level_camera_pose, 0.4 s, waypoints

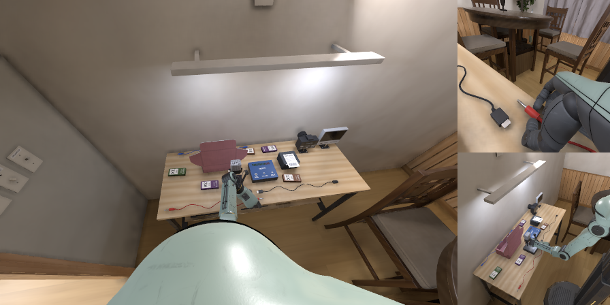R 173 949 392, 40 88 24, 51 1 -86, 10, tips 23 36 128, 24 76 130, 8 52 90, -14 48 80. Base. Camera 947, 0 77 64, 100 0 0
R543737348540588524551501414010t500500500i500500500m500500500r500500500 B500500500

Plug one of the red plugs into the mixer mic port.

R543738348540588524551500414003t500503500i501492500m501500500r500500501
